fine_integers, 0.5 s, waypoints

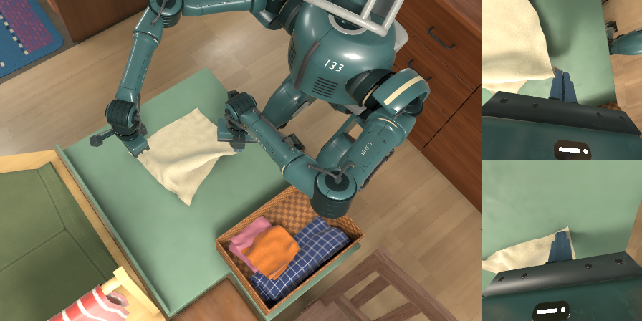R 583 -172 13, 0 0 -100, 3 -100 0, 0. L 354 6 60, -1 0 -100, -78 63 1, 1. Base. Camera 734 437 1212, -28 -31 -91, -79 61 4
58267,-17172,1326,31404,537,50,0,35413,597,5984,13511,-28244,-31,146,0,0,0

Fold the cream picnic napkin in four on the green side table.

58285,-17219,1029,31411,422,-2,39,35532,1370,5905,8398,-30143,60,226,-1,-2,0
